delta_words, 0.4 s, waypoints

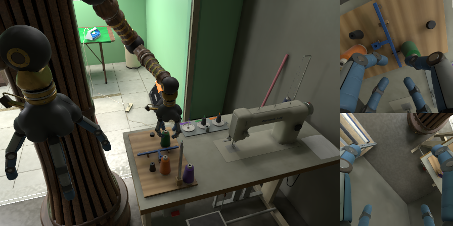R -253 457 418, 0 100 0, 90 0 45, 195, tips 0 -110 179, 109 0 179, 0 109 179, -109 0 179. L 17 850 982, 0 100 1, -66 -1 75, 59, tips 0 39 179, 39 0 179, 0 -40 178, -39 0 179. Base. Camera 1010, 2 60 80, 100 -3 0

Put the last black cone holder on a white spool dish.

R right 0 tipaway 0 L left 74 down 26 near 121 cw 7 close 1t500499500i500500500m500500500r500500500 B500500500
